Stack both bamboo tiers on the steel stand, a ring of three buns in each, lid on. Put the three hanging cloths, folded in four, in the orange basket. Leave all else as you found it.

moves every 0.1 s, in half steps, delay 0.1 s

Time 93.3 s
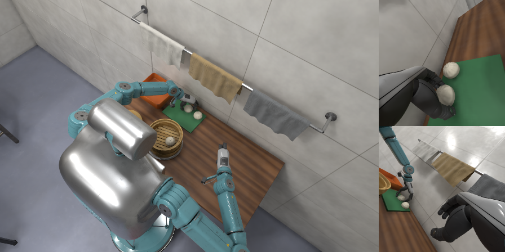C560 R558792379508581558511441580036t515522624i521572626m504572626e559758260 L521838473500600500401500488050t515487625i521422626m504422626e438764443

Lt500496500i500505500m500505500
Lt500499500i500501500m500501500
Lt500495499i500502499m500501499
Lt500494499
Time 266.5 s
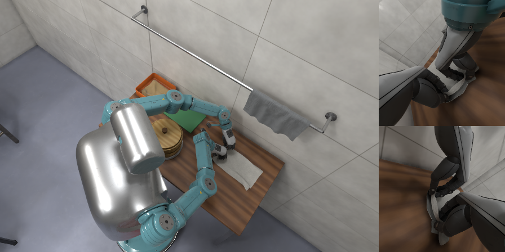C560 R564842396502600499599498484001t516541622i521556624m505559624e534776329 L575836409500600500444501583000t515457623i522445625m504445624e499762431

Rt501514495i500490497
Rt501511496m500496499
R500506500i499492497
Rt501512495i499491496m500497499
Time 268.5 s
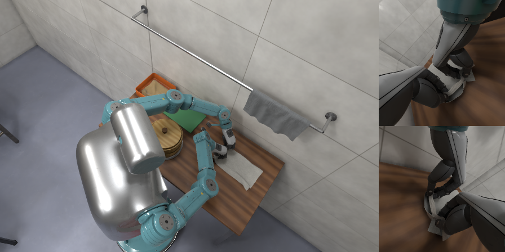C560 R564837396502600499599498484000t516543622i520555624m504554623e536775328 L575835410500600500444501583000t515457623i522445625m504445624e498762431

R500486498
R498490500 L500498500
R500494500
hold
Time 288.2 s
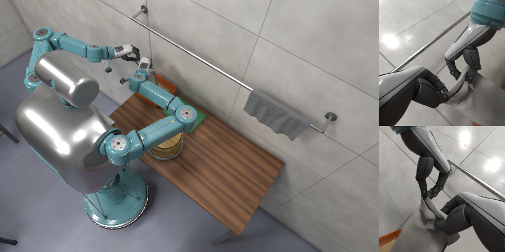C560 R464764485511585551518447583000t517541623i521555625m504554625e513741395 L449758495546585527426553458000t514456623i521445625m504445624e341737501

hold
hold
hold
hold
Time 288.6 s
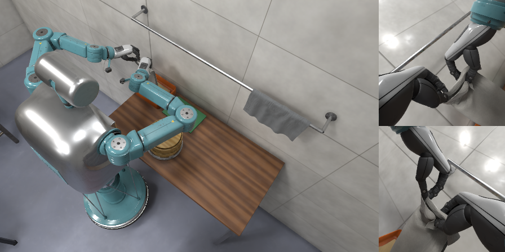C560 R464764485511585551518447583000t517541623i521555625m504554625e513741395 L449758495546585527426553458000t514456623i521445625m504445624e341737501

hold
R498504502500498500500 L498500502
R496508506500496500500 L496502504500498500500
R495512510500494500500 L496502504
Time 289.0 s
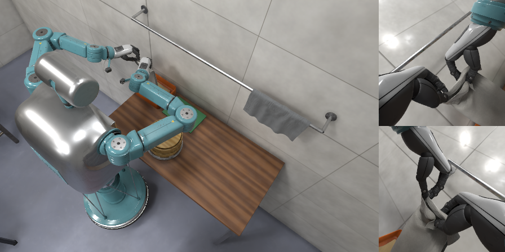C560 R463765485510585552516448584000t517541623i521555625m504554625e513742395 L448759496546585527427553458000t514456623i521445625m504445624e340737501

R493512512500492500500 L494504506500498500500
R491514513500492500500 L494504506500496500500
R491514513502492500500 L494504506
R493514510502494500500 L494502506500498500500
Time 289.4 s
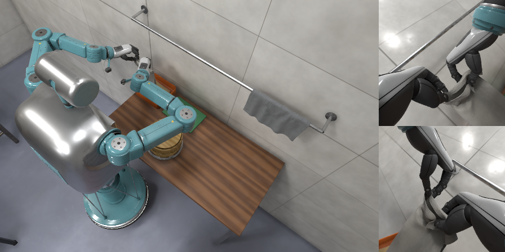C560 R462767488507585552512447584000t517541623i521555625m504554625e512743395 L447759497545585528428553456000t514456623i521445625m504445624e340738501

R495512510500494500500 L494502506500498500500
R494510508500494500500 L496502504
R496508506 L498502504500498500500
R498504502
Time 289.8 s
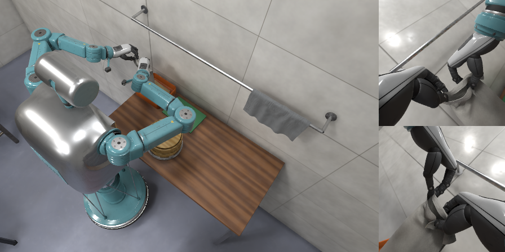C560 R461770490505585553509447584000t517541623i521555625m504554625e512745395 L446760498545585528428553455000t514456623i521445625m504445624e339738500

hold
hold
hold
hold
hold
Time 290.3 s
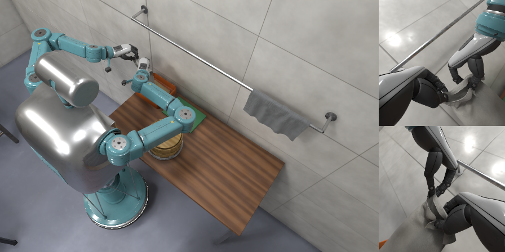C560 R460770490505585553509447584000t517541623i521555625m504554625e512745395 L446760498545585529428553455000t514456623i521445625m504445624e339738500

hold
hold
R498510496 L498510496
R496520492 L496520492500502500500
R495532490500502500500 L495532490
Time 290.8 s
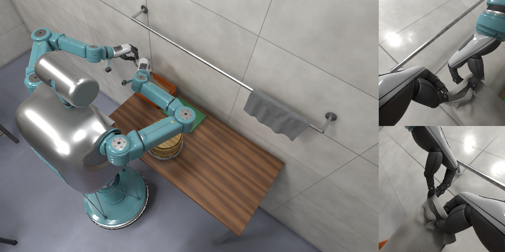C560 R460771490505585553509447584000t517541623i521555625m504554625e512747395 L446761498545585529428553455000t514456623i521445625m504445624e338739500

R495540490e496520498 L496540492500502498500
R498544494500502500500 L498544494
R500546498 L500544498
R504542506 L506540508
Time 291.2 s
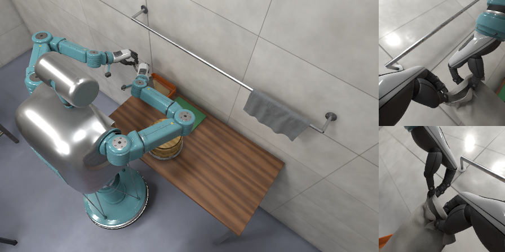C560 R460781488506585553510447584000t517541623i521555625m504554625e511752394 L445770496546584528428554456000t514456623i521445625m504445624e337745499

R511536515 L513536515
R520530525 L518532525
R524528529 L522528529e514506501
R524528529 L522528531
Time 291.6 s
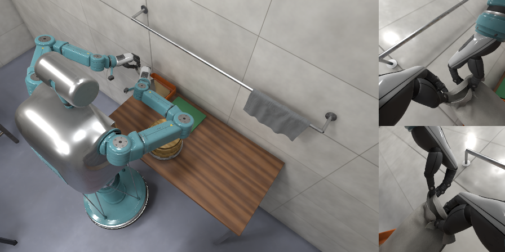C560 R462787492506585553510447584000t517541623i521555625m504554625e510755394 L448777500546585528428553456000t514456623i521445625m504445624e339748499

R522530527 L522530529
R520530527 L520532527
R518530525e493506508 L520530525
R518530525 L520530525
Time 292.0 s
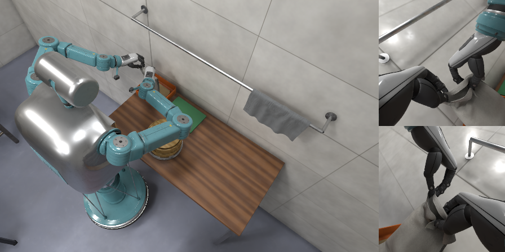C560 R467793498506585553510447584000t517541623i521555625m504554625e508758395 L453783506545585528428553456000t514456623i521445625m504445624e342751499

R520530525498500500500 L520530527498500502500
R520532525 L520530527
R520532525498500500500 L520532525
R522532525 L520532525500500502500
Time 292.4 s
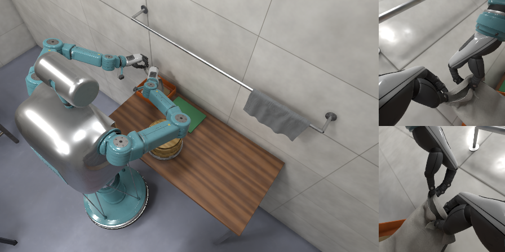C560 R471800503506585552510448585000t517541623i521555625m504554625e506760397 L457790512545585527427552455000t514456623i521445625m504445624e346754499

R520530525498500500500 L520532525
R519532523 L520532525498500502500
R519532523498500500500 L519532523e524504501
R517532523496500500500 L519532523498500502500e524504501
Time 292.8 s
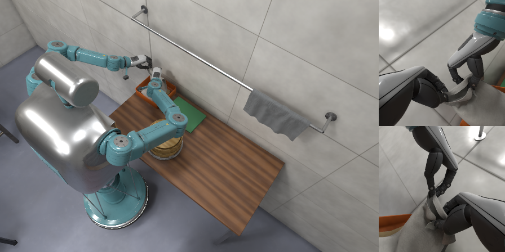C560 R475807508506586551510449585000t517541623i521555625m504554625e502762400 L461797517543586526427551455000t514456623i521445625m504445624e351756499

R517532523 L518532525498500504500
R515530521496500500500 L515530523498500504500
R513528517496500500500 L515526519498500502500
R511522513496500500500 L513522513498500502500
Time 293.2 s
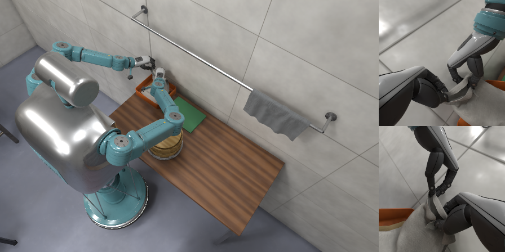C560 R479814513505588548510452587000t517541623i521555625m504554625e498764403 L465804522541588525425548454000t514456623i521445625m504445624e356757499

R509516509 L507516510
R504508506 L504508506
hold
hold
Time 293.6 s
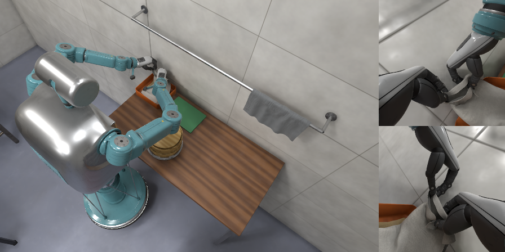C560 R480817514505588547510453588000t517541623i521555625m504554625e497764404 L467806523541588524425547454000t514456623i521445625m504445624e358758498

hold
hold
R496502496496502500500 L496504494498500504500
R494506492490504501500 L491510489494498508500
R491510491484504501500e499474514 L485514483493498512500
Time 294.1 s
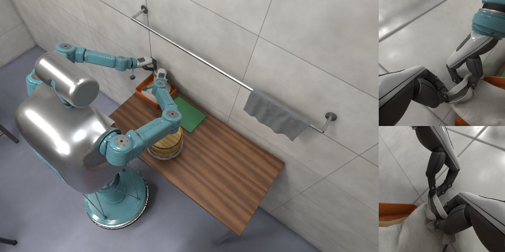C560 R479817514506590544511456589000t517541623i521555625m504554625e497763405 L466807522538590523424545453000t514456623i521445625m504445624e358757498

R489514489482504503500e497470516 L483520479491498517500
R489514487480506503500 L485522479489496517500
R489514487480506503500 L487524477489496517500
R487516487480506503500 L487526479489498517500
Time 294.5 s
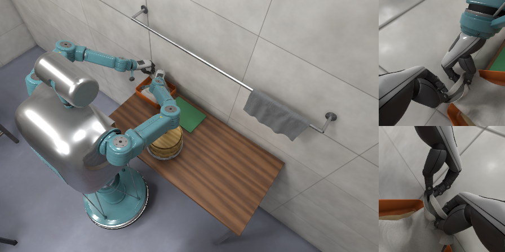C560 R477821510505595529516470594000t517541623i521555625m504554625e496758408 L461813517525595516420530448000t514456623i521445625m504445624e359755499

R489516489480506503500 L485528481489498517500
R489516489480504503500 L485528483489496517500
R489516489482504503500 L489526481489496517500
R491518489482504503500 L489528483489496517500
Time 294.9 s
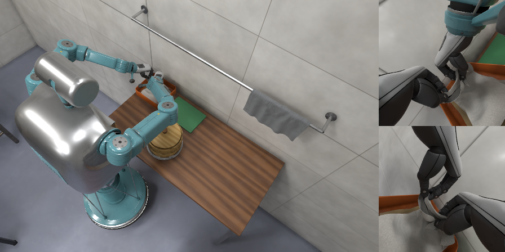C560 R475824507504598517520482596000t517541623i521555625m504554625e493755411 L458818513515598510419518444000t514456623i521445625m504445624e361753499

R491520489482504505500 L487530483489496517500e516494501
R489520491482504505500 L489530485489496515500e518496499
R491520491482504503500 L489532485491496515500e518500497
R492518493482504503500 L489532485491498513500e516502497
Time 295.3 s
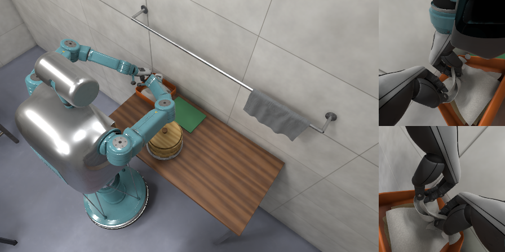C560 R473829504501600503523497597000t517541623i521555625m504554625e489755414 L455826509502600502419503441000t514456623i521445625m504445624e365753499

R491520491484504503500 L489534485491498513500
R492518493486502503500 L491530489493496510500
R494516492490502503500e484518503 L493528490493498510500
R494512494492502502500e488520499 L496522492494498508500
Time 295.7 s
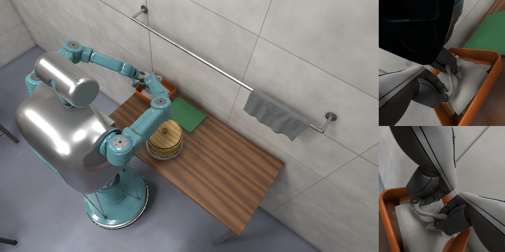C560 R471832503499600494525506597000t517541623i521555625m504554625e485757416 L453831507495600496420494440000t514456623i521445625m504445624e368754498

R496510496494502502500 L498516494496498504500
R498506500 L498510498498498504500
R500502500
hold
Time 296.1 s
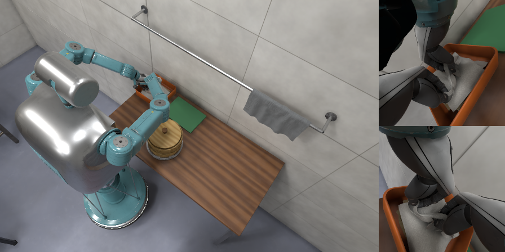C560 R470834502497600492526509596000t517541623i521555625m504554625e484759416 L453834506493600495421491439000t514456623i521445625m504445624e369755498

hold
hold
R500502500 Lt503486494
R500504500t500510496i500492497m500498498e498510496 Lt502491496i499509497m501502499
R500504496t499499500i500500499m500504500e500514494 Lt501503500i500500499m500497500
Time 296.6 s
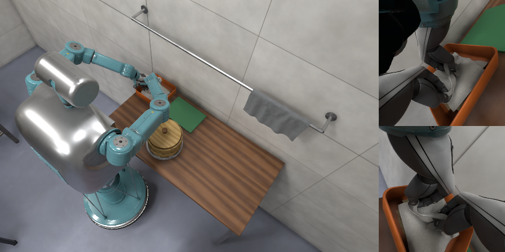C560 R470834502498600492526509596000t517541623i521555625m504554624e483760416 L453834506493600495421491439000t514456623i521445625m504445624e369755498

R498504494t498494502i500503501m500505501e504512492 L498500498t501508501i500497500m500496501
R498502492t498487502i500510501m500511501e507510492 Lt501514502i500491501m500491501
R497504490t499492502i500506501m500505501e509510491 L496500498t501510502i500494501m500496501
R497502490t500491500i500508500m500507500e511508491 L496498498t500510501i500492501m500493501
